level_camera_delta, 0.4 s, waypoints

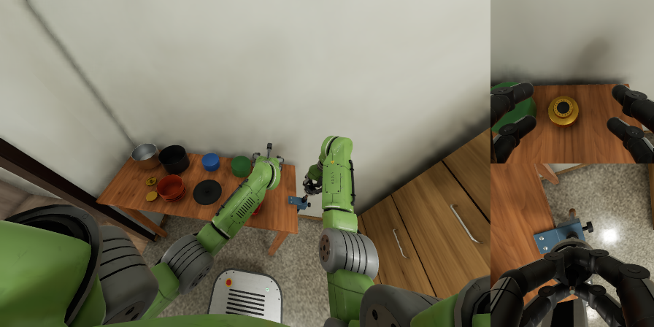R 298 642 369, 0 100 -1, 92 0 -39, 0, tips 19 -2 146, 18 5 146, -18 5 146, -18 -6 145. L 103 581 481, 16 61 77, 98 0 -20, 74, tips 18 45 147, 18 -45 146, -18 -45 146, -18 45 146. Base. Head 9 52. Camera 1591, 0 78 62, 100 0 0

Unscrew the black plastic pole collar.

R500500500501456500500t500506497i500489495m500490495r500511495 L500500500500500500501t500501500i500500500m500500500r500500500 B500500500 E500500
